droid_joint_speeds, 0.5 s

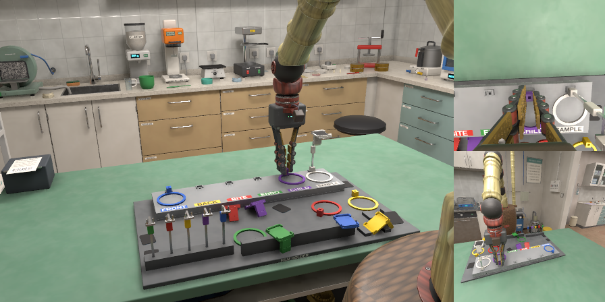R joints 17 47 22 61 0 50 -6, 732 -216 65, 0 1 -100, -21 -98 0, 12. Torso joints 357. Base. Camera -114 394 483, 84 -42 -34, -46 -89 -3

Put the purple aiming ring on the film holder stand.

[0.00, 0.01, 0.01, 0.00, -0.02, -0.02, 0.02, 0.93, 0.000, 0.000, 0.000, 0.000]
